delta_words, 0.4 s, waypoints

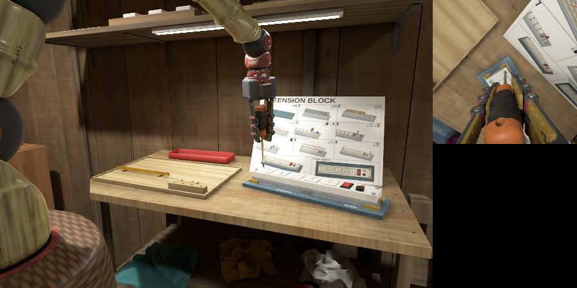R 140 173 905, 7 99 7, 92 -10 37, 27. Base. Camera 1130, 0 21 98, 100 2 0

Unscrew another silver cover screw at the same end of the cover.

R right 2 down 3 away 2 tipnear 4 ccw 52 tipright 4 close 27 B500500500
